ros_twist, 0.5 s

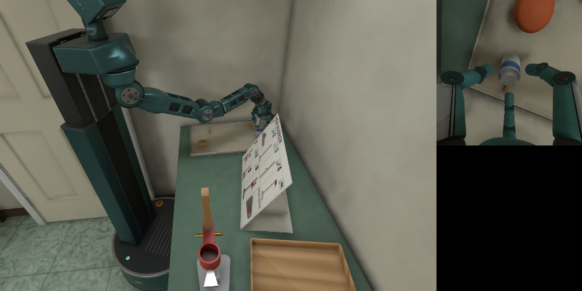R 529 454 794, -6 16 -98, -94 -35 0, 61, tips 0 -38 152, 34 19 153, -34 19 152. Base. Camera 624 -687 1517, -23 76 -61, 96 26 -4

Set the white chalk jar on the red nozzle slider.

twist: {linear: {x: 0.000, y: 0.000, z: -0.031}, angular: {x: 0.00, y: 0.00, z: 0.00}}
gripper: {position: 0.051}
thumb: {thumb_x: 0.000, thumb_y: 0.003, thumb_z: 0.001}
index: {index_x: -0.002, index_y: 0.000, index_z: 0.001}
middle: {middle_x: 0.001, middle_y: -0.001, middle_z: 0.001}
cmd_vel: {linear: {x: 0.000, y: 0.000}, angular: {z: 0.000}}
